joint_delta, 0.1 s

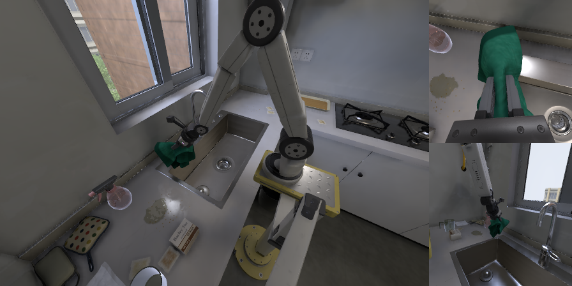R joints -9 25 132 -21 -23 -168, 554 95 1001, 67 24 -70, 34 -94 0, 16. Camera 153 409 1453, 38 -63 -68, -86 -52 0

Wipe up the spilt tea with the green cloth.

R500500500502500498493
